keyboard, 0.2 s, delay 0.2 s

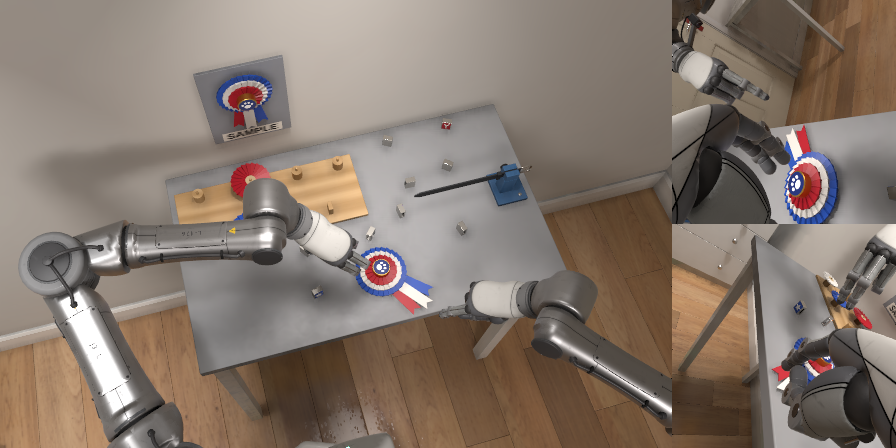R 269 1246 378, 1 100 10, -97 -2 25, 0, tips 27 86 102, 31 119 131, 6 44 70, -10 40 63. L -8 1201 491, 15 94 29, -87 -1 50, 79, tips 11 -4 134, 26 -99 135, 7 -99 135, -11 -43 71. Base. Camera 1328, -1 91 42, 100 1 0

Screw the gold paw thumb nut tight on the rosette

esc
